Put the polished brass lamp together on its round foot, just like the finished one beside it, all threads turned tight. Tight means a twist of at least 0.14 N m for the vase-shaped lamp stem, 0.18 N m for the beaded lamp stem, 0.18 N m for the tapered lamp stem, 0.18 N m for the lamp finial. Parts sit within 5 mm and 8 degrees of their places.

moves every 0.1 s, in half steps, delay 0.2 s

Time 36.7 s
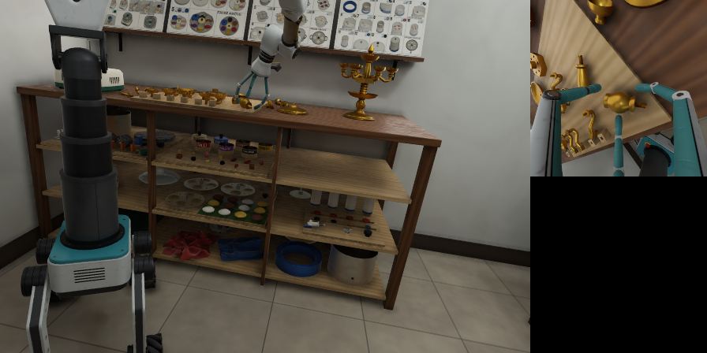C519 R483542612470587540505544410076t500455700i538522699m461522700e505439502

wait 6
R498502499
R498506499
hold
hold
Ri502502501
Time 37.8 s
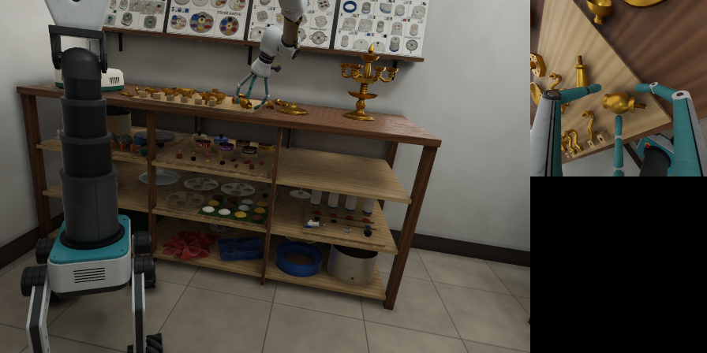C519 R483543612471587540505543410074t500455700i537520699m461522700e505439502

Ri503503501
hold
Rt500503500i498500501m502499500
Rt500505500i496499501m504497500
Rt500505500
Rt500505500i496499501m504497500
Rt500505500i496498500m505498500
Rt500505500i496498500m505498500
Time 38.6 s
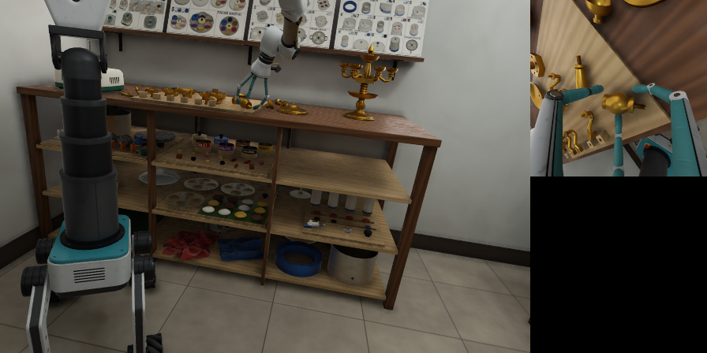C519 R483543612471587540505543410063t500462700i532518699m466519700e505440502

Rt500505500i495498500m505498500
Rt500505500i496498500m500500499
Rt500505500i496498500m499500500
Rt500506500i496498500
Rt500505500i496498500
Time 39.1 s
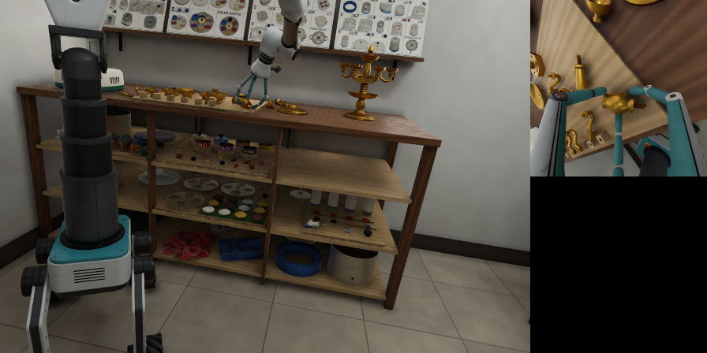C519 R483543612470587540505544410053t500469700i526515699m467519699e505440502

Rt500505500i496498500
Rt500505500i496498500
Rt500505500i496498500
Rt500505500i496498500m501500500
Rt500505500i496498500
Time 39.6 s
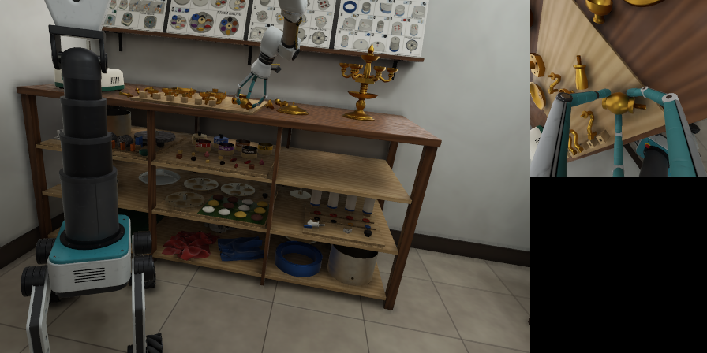C519 R483543612470587540505544410042t500478700i519511699m467519700e505440502

Rt500505500i496498500
Rt500502499i499499499m502499499
Rt500511496i486492495m516491497
Rt500521492i474485489m529484492
Rt500523491i471483487m531482490
R498492499t500518493i476487490m525486493
R498486499t500517494m525487493
R498476499
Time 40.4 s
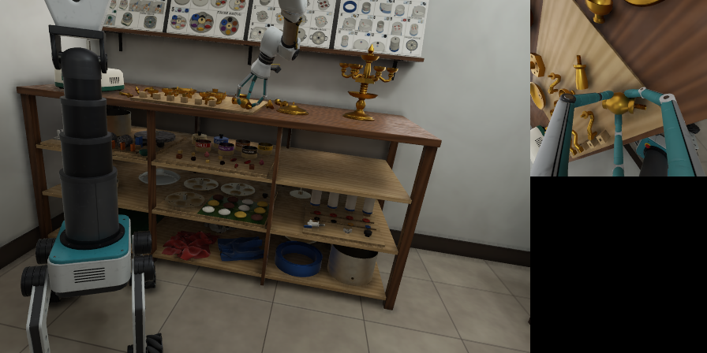C519 R483543612470587540505543410035t500483698i517509699m469517699e505440502

R497468501t500517494i474486489m527485492
R497458501t500519493i469484487m530482490
R497452498t500522492i466483485m533480489
R498454499t500523491i465482483m535479487
R499464497
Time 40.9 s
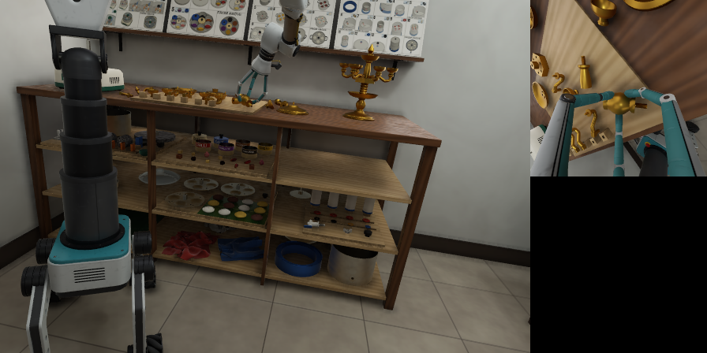C519 R483538612471587540505543410034t500485698i517510699m470519699e505437501

R497476498t500522492
hold
hold
Ri464482483
R498496499
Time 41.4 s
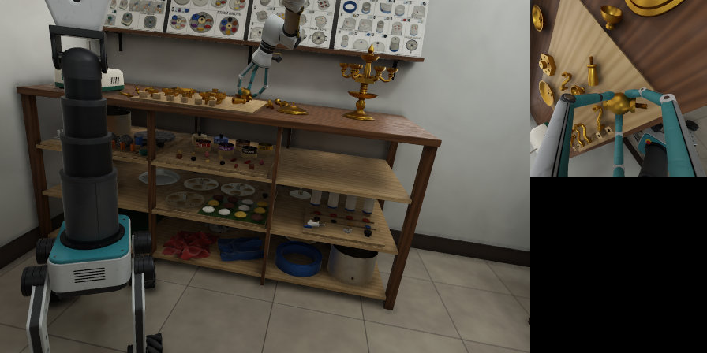C519 R483533612471587540505544410034t500485697i517510699m469518699e504435499

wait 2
R510472506498512506500e499508497
R526452512497524512500
R545450519496550528500t500521493i464482483m536480487
R554468520494572543500
R559486523491586554500e496532488
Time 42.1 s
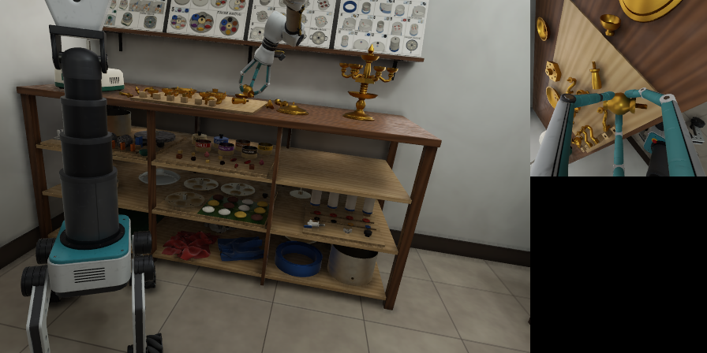C519 R487528614470585543490542410034t500485697i517510699m469518699e504435498

R555492521490588560500
R551494521491588563500i463483483m536480487
R547494519490586567500
R546496518490582572500
R544496516490578575500
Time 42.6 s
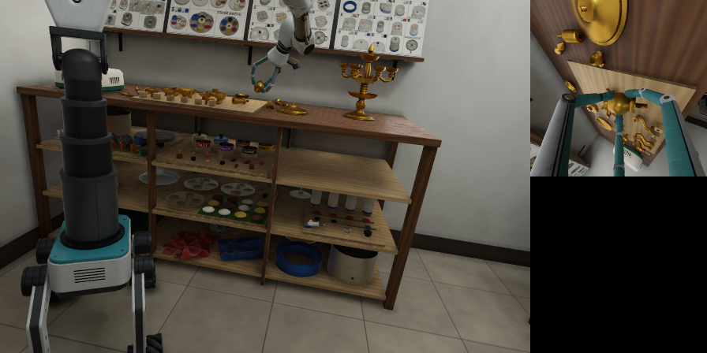C519 R500526620467572561418511443034t500485698i517510699m470519699e503440494

R542496515489574576500e493550496
R541496514487572580500t500521493i462485483e496548502
R540496516488568582500e496548507
R541498517487566587500e499540513
R541498517489562588500e501538520
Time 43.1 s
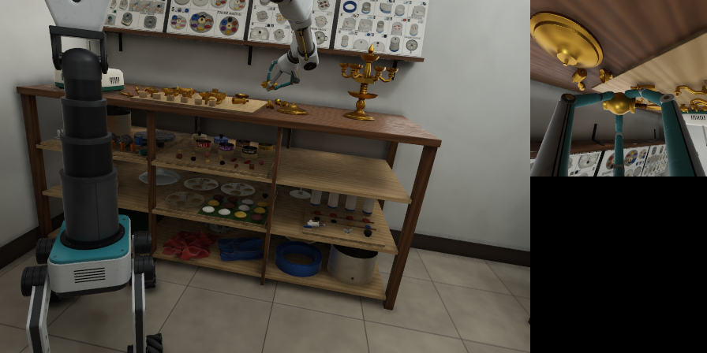C519 R510525625465557574412453495034t500485698i517510699m470518699e502449493

R543498518487558591500e501536524
R542496520487554591500e502536530
R544496521487550594500m537483487
R547496523488546597500
R551496524488542597500
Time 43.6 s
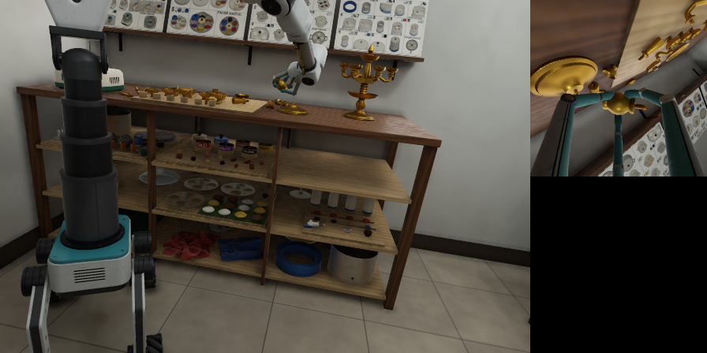C519 R520525630465539585469409529034t500484698i516510699m469517699e502456496

R550500522490534586500
R545506522491526573500e504536564
R541508521493520562500m538485487e489572557
R532520516494514543500e474606548
R518534509e462616540
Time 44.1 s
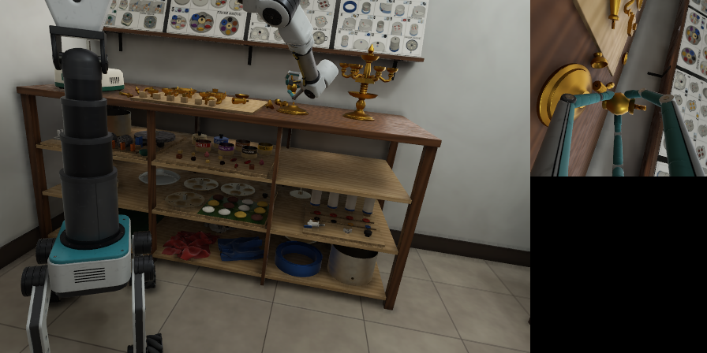C519 R532525635466524591533412535034t500484698i516510699m468516699e502463507

R503538502t500521492i464484482m539486487e468588534
R496526500e482552529
hold
Rt500521493i464483483m540487487
hold
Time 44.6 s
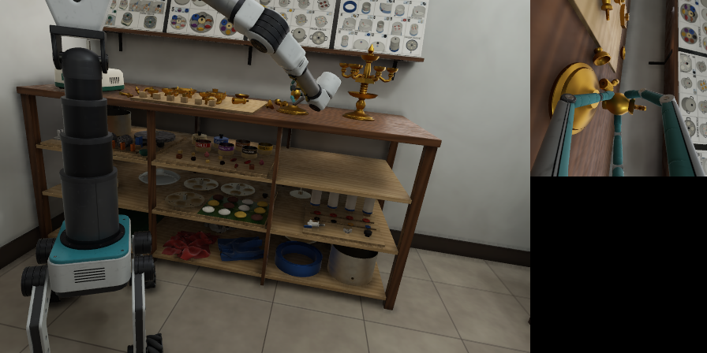C519 R533532636466523591539415536034t500484698i515510698m468516699e497479511

R497494498500500500500
hold
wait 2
R494496498499502497500
R490498501498506492500t500520493m540488487
R487500501497508486500
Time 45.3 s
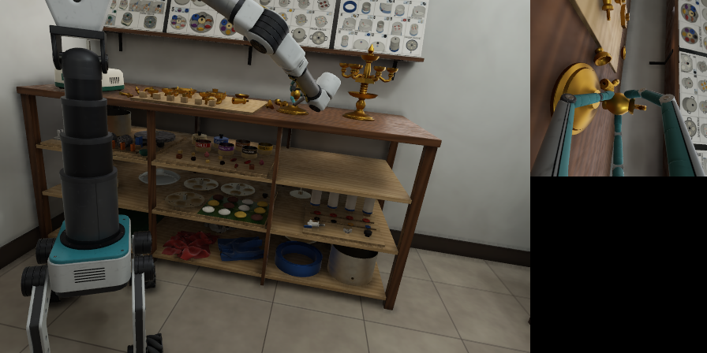C519 R533532636466523591539415536034t500484698i516510698m468517699e497479510

R488500500
R492502497
R497506498i464485484m540487487
R497508498
R497506498
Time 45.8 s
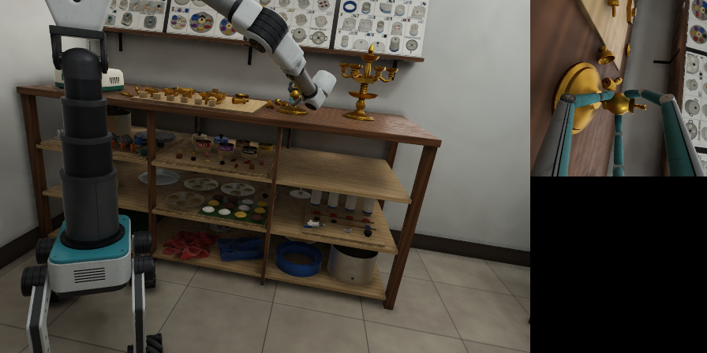C519 R532534636471526592535413536034t500484698i516509698m469518699e496479507

R497504498
R496504500
R496504500
hold
hold
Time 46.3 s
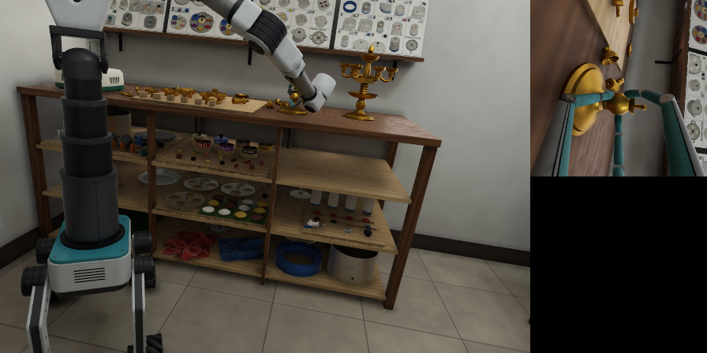C519 R532536636471526592535413536034t500484698i516510699m468517699e495480508

R497494498t500519494i465484484m541488487
hold
hold
hold
Rt500517494i466484485m539486487
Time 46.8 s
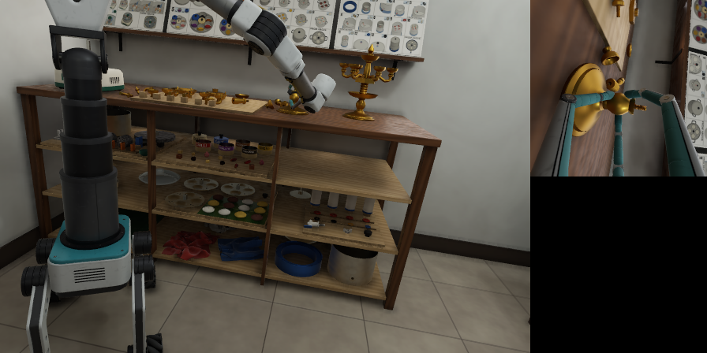C519 R532536636471526592535414536034t500484698i516510699m468517699e496480508

R497496501t500508497i483492494m519495495
Rt500499500i500500501m500500501
Ri501501500m499501500
Rt500499500i501501500m499501500
Rt500499500i501501500m499502500
Rt500498500i502502500m498502500
Rt500485500i511507500m493505500
Rt500475500i516509500m489507500
Ri515508500m489507500
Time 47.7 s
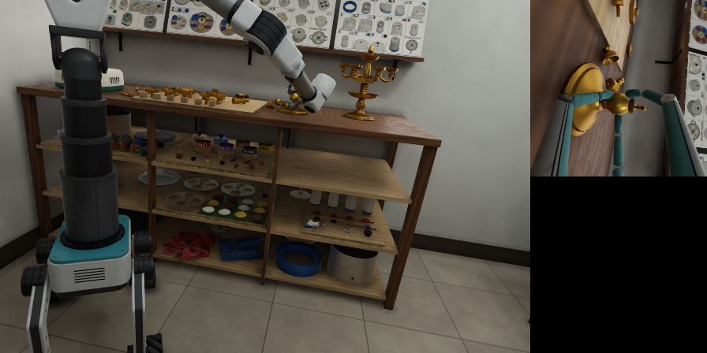C519 R532536637471526592535413536047t500477699i521513699m464520700e496480508

Rt500490500m495503500
Rt500498501m500501500
Rm503499500
Rt500498501m504498500
Rm504497500
R497496501492500497500m504497500
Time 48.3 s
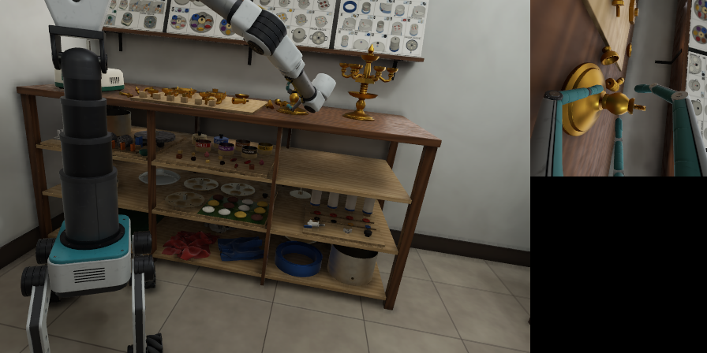C519 R532536636471526592535413536076t500459699i536521699m456526700e496480508

R498494503481500493500t500497500m504498500
R500488504470498483500m504498500
R498482506463496476500t500497500m504498500
R499478509458490469500
R498474511456486462500
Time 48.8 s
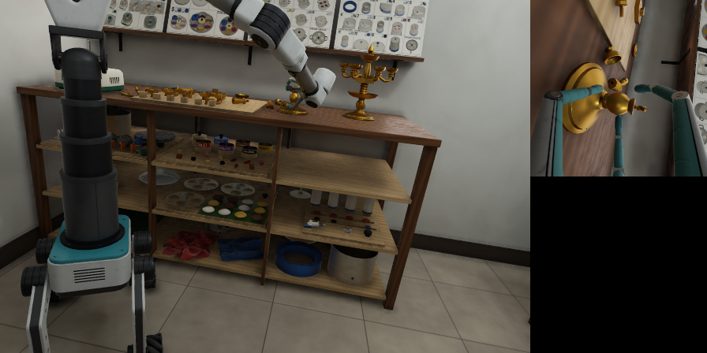C519 R533536637472539588530417546072t500458699i536521699m462522700e500469507

R497472512455476452500t500501500
R494472513454468446500
R493474515454454442500e511384605
R492478516453442439500t500501500e501410617
R495480516453428439500e492440621
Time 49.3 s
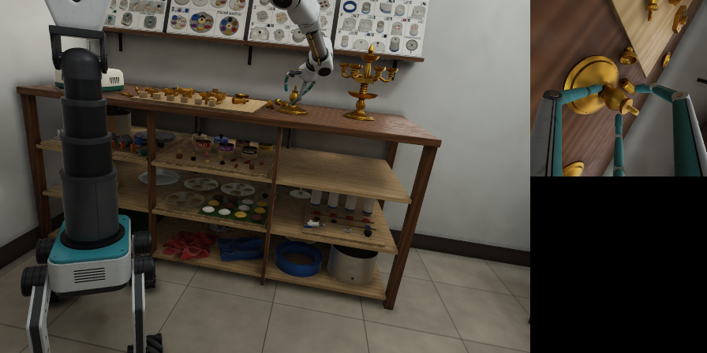C519 R534532637480577561489436576071t500457700i536521699m464521700e508438520

R495480516452418441500e486470622
R496482514454412446500
R497482512455408455500
R498484511458408466500
R497486508461414475500
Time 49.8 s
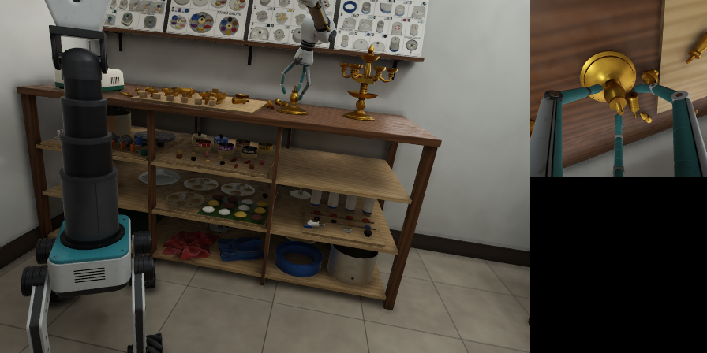C519 R534531639492596525430476567071t500458700i536521699m464521700e505430543

R497488505470434483500
R496492502482462491500
hold
R498496496
hold
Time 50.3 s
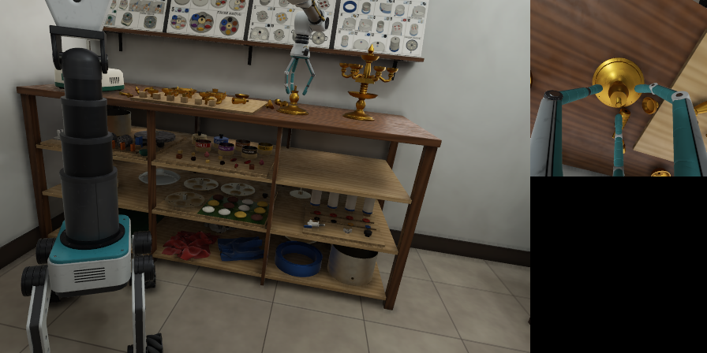C519 R535529639500600500404500526071t500458700i536521699m464521700e502435557

hold
hold
hold
R497496493
hold
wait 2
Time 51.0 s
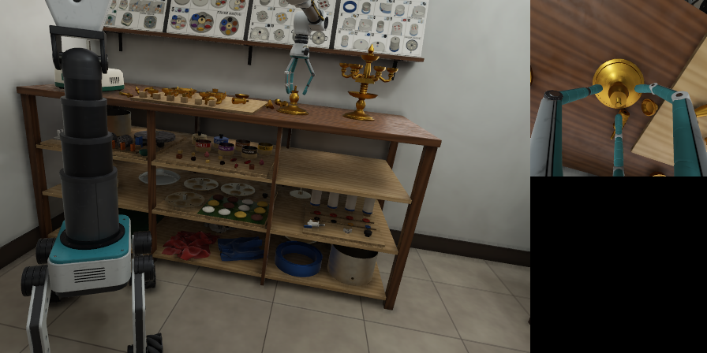C519 R535529638500600500403500526071t500458700i536521699m464521700e502434556

R498496496
hold
Rt500502500i499499500m502499500
Rt500505500i496497500m504497500
Rt500505500m504497500
Rt500505500i496497500m505497500
Rt500505500i496498500m505498500
Rt500505500i496498500m505498500
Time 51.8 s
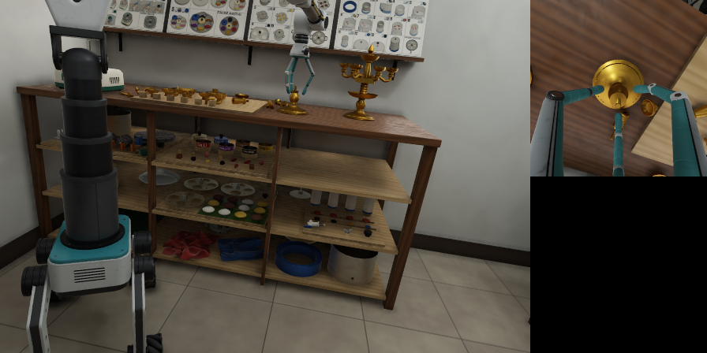C519 R535529638500600500403500526061t500463700i532518699m468518700e502434556

Rt500505500i496498500m505497500
Rt500505500i496498500m505497500
Rt500505500i496498500m505497500
Rt500505500i496498500m505497500
Rt500505500i496498500m505497500
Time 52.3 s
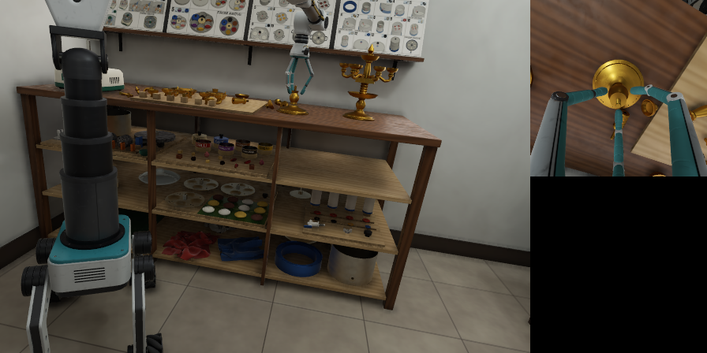C519 R535529638500600500403500526047t500471700i527516699m475515700e502434556

Rt500505500i496498500m505497500
Rt500505500i496498500m505497500
Rt500505500i496498500m505497500
Rt500505500i496498500m505497500
Rt500505500i497497500m505497500
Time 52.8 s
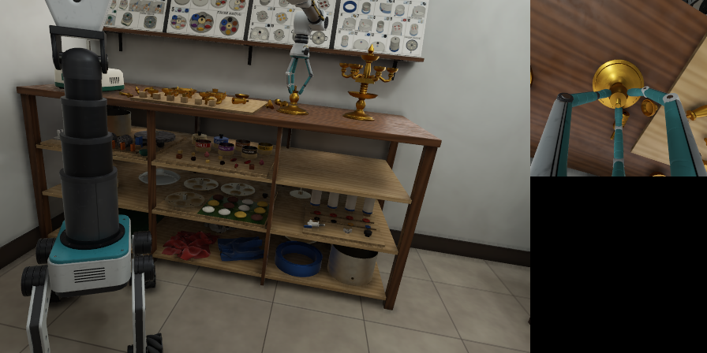C519 R535529638500600500403500526031t500479700i521513699m483510700e502434556

Rt500501500i497497501m501499500
Ri497498500
Ri496498500
Ri495497500
Ri499500500
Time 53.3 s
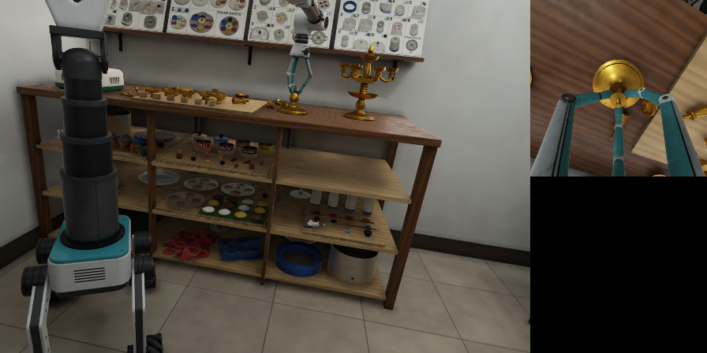C519 R535529638500600500403500526024t500481700i515508700m484509700e502434556

Rt500511497i489494496m514492495
Rt500522491i475486488m528484487
Rt500528488i467481483m535480482
Rt500521492i474485488m527484487
hold
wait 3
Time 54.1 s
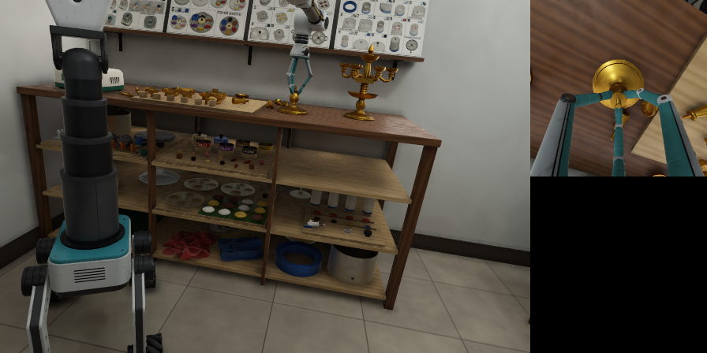C519 R535529638500600500403500526019t500484699i514508699m486508699e502434556

R496492495
R496490495
Rt500522492i472485486m529483486
Rt500525491i469483484m532480484
Rt500527489i465481482m536478481
Rt500529488i464480481m537478480
hold
R496490495500510500500
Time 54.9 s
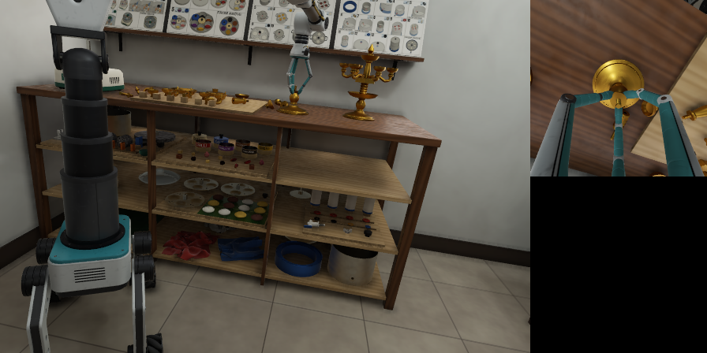C519 R535529638500600500403500526019t500484699i513508699m486508699e502434555

R495490497500522500500
R495490497500560500500
R495490497498600499500
R496490495498632499500
R496490495498644499500
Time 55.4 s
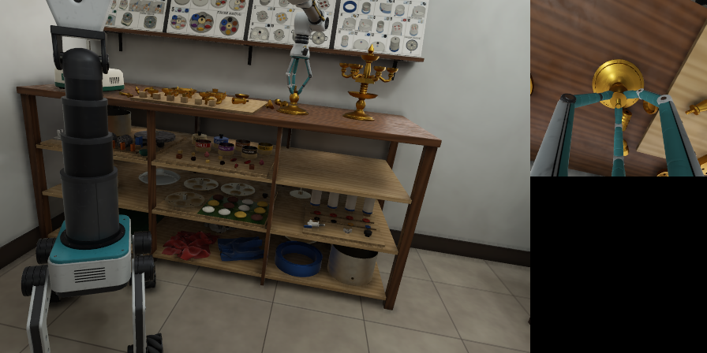C519 R535529638499600500411499546019t500484699i513508699m486508699e502434555

R496490495500648500500
R496490495500644500500
R496490495500610500500
R496490495499564502500
hold
